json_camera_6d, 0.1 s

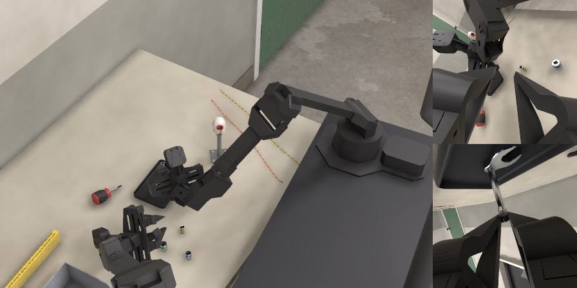R -142 57 1962, -41 -41 81, -90 32 -30, 11. L -137 196 1767, 49 -26 83, 13 97 22, 27. Camera 2268, 0 -70 -72
{"right": {"position": [-0.142, 0.057, 1.962], "rotation": [0.137, 0.853, 0.503, -0.900, 0.320, -0.297], "gripper": 0.011}, "left": {"position": [-0.137, 0.196, 1.767], "rotation": [0.860, 0.002, -0.510, 0.129, 0.967, 0.221], "gripper": 0.027}}

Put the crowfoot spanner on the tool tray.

{"right": {"position": [-0.142, 0.057, 1.962], "rotation": [0.137, 0.854, 0.502, -0.900, 0.319, -0.297], "gripper": 0.034}, "left": {"position": [-0.137, 0.196, 1.767], "rotation": [0.860, 0.000, -0.510, 0.130, 0.967, 0.220], "gripper": 0.027}}
